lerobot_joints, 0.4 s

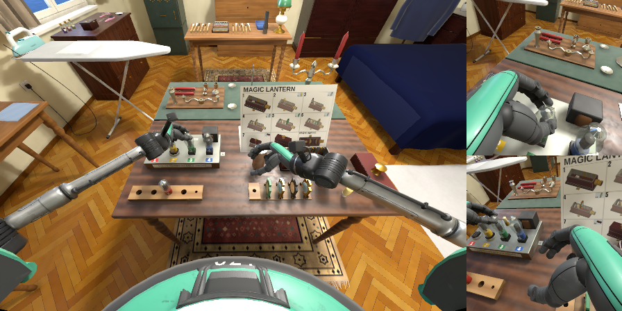R joints 15 59 -43 126 37 -32 78, 403 -66 206, 1 74 -67, 100 -2 -1, 52, tips 15 13 124, 24 80 125, 6 80 125, -10 40 66, -21 39 60. L joints 32 48 -52 98 8 -43 113, 580 187 157, 44 -53 -73, -80 -60 -5, 20, tips 15 -30 124, 24 -63 126, 7 -66 125, -10 -42 56, -22 -42 51. Torso joints 369. Base. Head 0 50. Camera 87 0 641, 63 0 -78, 0 -100 0
{"right_j1.pos": 14.7, "right_j2.pos": 59.0, "right_j3.pos": -42.9, "right_j4.pos": 126.0, "right_j5.pos": 36.7, "right_j6.pos": -32.4, "right_j7.pos": 78.0, "right_grip.pos": 54, "right_thumb_x.pos": 15.2, "right_thumb_y.pos": 13.4, "right_thumb_z.pos": 124.4, "right_index_x.pos": 23.6, "right_index_y.pos": 80.3, "right_index_z.pos": 125.4, "right_middle_x.pos": 5.9, "right_middle_y.pos": 80.3, "right_middle_z.pos": 125.4, "right_ring_x.pos": -9.9, "right_ring_y.pos": 40.2, "right_ring_z.pos": 66.1, "right_little_x.pos": -21.5, "right_little_y.pos": 39.3, "right_little_z.pos": 59.6, "left_j1.pos": 31.7, "left_j2.pos": 48.0, "left_j3.pos": -52.1, "left_j4.pos": 98.3, "left_j5.pos": 7.6, "left_j6.pos": -42.5, "left_j7.pos": 113.1, "left_grip.pos": 21, "left_thumb_x.pos": 15.4, "left_thumb_y.pos": -29.5, "left_thumb_z.pos": 124.2, "left_index_x.pos": 23.5, "left_index_y.pos": -63.1, "left_index_z.pos": 125.6, "left_middle_x.pos": 6.6, "left_middle_y.pos": -66.3, "left_middle_z.pos": 125.4, "left_ring_x.pos": -10.4, "left_ring_y.pos": -42.2, "left_ring_z.pos": 56.0, "left_little_x.pos": -22.1, "left_little_y.pos": -41.5, "left_little_z.pos": 50.7, "t1.pos": 369.1, "forward.pos": 0.0, "left.pos": 0.0, "turn_left.pos": 0.0, "pan.pos": -0.1, "tilt.pos": 49.9}

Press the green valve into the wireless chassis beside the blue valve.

{"right_j1.pos": 14.8, "right_j2.pos": 59.0, "right_j3.pos": -42.9, "right_j4.pos": 126.0, "right_j5.pos": 36.8, "right_j6.pos": -32.4, "right_j7.pos": 78.0, "right_grip.pos": 54, "right_thumb_x.pos": 15.3, "right_thumb_y.pos": 13.2, "right_thumb_z.pos": 124.4, "right_index_x.pos": 23.6, "right_index_y.pos": 79.9, "right_index_z.pos": 125.4, "right_middle_x.pos": 6.0, "right_middle_y.pos": 80.3, "right_middle_z.pos": 125.4, "right_ring_x.pos": -10.0, "right_ring_y.pos": 40.2, "right_ring_z.pos": 65.7, "right_little_x.pos": -21.0, "right_little_y.pos": 39.6, "right_little_z.pos": 58.9, "left_j1.pos": 31.4, "left_j2.pos": 47.6, "left_j3.pos": -52.1, "left_j4.pos": 97.6, "left_j5.pos": 7.1, "left_j6.pos": -42.1, "left_j7.pos": 113.2, "left_grip.pos": 5, "left_thumb_x.pos": 19.5, "left_thumb_y.pos": -62.0, "left_thumb_z.pos": 110.7, "left_index_x.pos": 21.5, "left_index_y.pos": -45.5, "left_index_z.pos": 118.6, "left_middle_x.pos": 5.6, "left_middle_y.pos": -48.7, "left_middle_z.pos": 117.3, "left_ring_x.pos": -10.4, "left_ring_y.pos": -43.2, "left_ring_z.pos": 56.0, "left_little_x.pos": -21.6, "left_little_y.pos": -41.6, "left_little_z.pos": 51.0, "t1.pos": 369.1, "forward.pos": 0.1, "left.pos": -0.2, "turn_left.pos": 0.0, "pan.pos": -0.1, "tilt.pos": 49.9}
